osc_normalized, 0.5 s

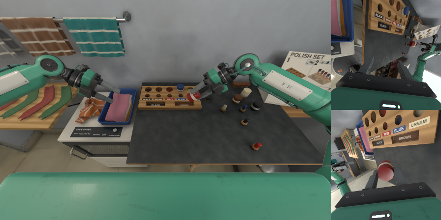R 508 -145 1029, -1 69 -72, 0 -72 -69, 45. L 479 232 1046, 0 -76 -65, 1 -65 76, 71. Base. Head 0 52. Camera 130 1 1394, 61 0 -79, 0 -100 0

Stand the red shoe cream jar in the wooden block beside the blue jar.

[-0.068, 0.288, 0.093, 0.449, -0.002, -0.014, 0.29, 0.001, -0.347, 0.049, -0.398, 0.002, 0.012, -0.28, 0.000, 0.000, 0.000, 0.000, 0.000]
